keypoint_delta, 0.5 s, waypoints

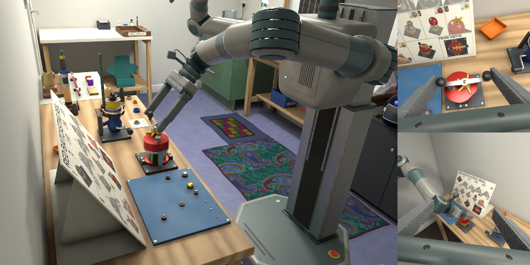R -32 78 1239, -28 42 -86, -90 20 39, 128. L -122 431 943, -58 77 -27, -42 0 91, 115. Base. Camera 575, 2 45 89, 100 -5 0

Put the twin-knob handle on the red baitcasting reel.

R500500500500500501500500501 L500507501502499494497499505 B500500500
